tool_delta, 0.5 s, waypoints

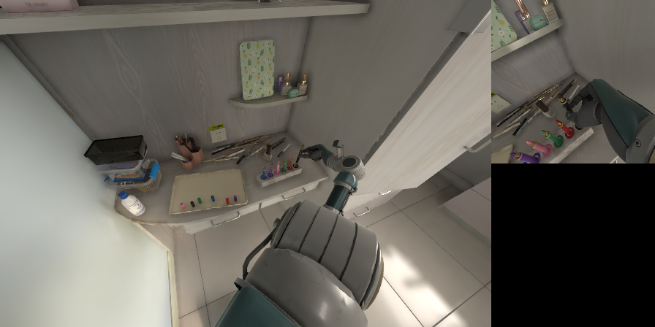R 261 529 545, -78 53 34, 41 0 91, 0, tips 15 37 125, 16 59 126, 7 44 66, -10 42 59, -22 41 53. Base. Head -53 47. Camera 657, 0 74 68, 100 0 0

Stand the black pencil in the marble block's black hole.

R487500509500500500501t501507498i501493498m500500501r500500500l501500501 B500500500
